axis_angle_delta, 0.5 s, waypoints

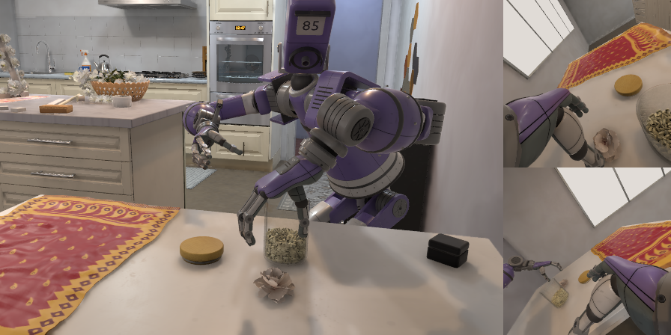R 438 113 145, -34 87 -36, 93 36 0, 96, tips 15 -10 124, 21 103 125, 4 104 125, -13 104 121. L 520 562 112, 0 0 -100, -97 25 0, 80, tips 15 1 125, 21 -95 126, 4 -94 125, -13 -95 121. Camera 858 1168 405, -42 -87 -25, -90 43 2

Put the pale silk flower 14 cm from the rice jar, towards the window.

right thumb: 0.0 0.0 0.0; index: 0.0 0.0 0.0; middle: 0.0 0.0 0.0; ring: 0.0 0.0 0.0
left position: 0.1 0.0 0.8; rotation: 0.05 0.19 0.98 0.4; thumb: -0.1 0.0 0.0; index: 0.0 0.0 0.0; middle: 0.0 0.0 0.0; ring: 0.0 0.0 0.0
